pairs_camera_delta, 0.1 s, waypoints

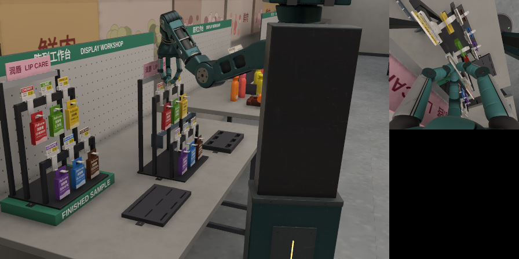R -102 -199 1634, -1 95 31, 15 31 -94, 4, tips 0 -8 153, 12 7 153, -8 4 154. Base. Camera 700, 3 -95 -32

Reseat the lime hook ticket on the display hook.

position x=+0 y=-4 z=-1 rotation rx=-0.1 ry=-0.1 rz=+0.8 grip=-4 thumb thumb_x=+0 thumb_y=+10 thumb_z=-7 index index_x=-17 index_y=-10 index_z=-9 middle middle_x=+13 middle_y=-7 middle_z=-10 | base forward=+0 left=+0 turn_left=+0.0
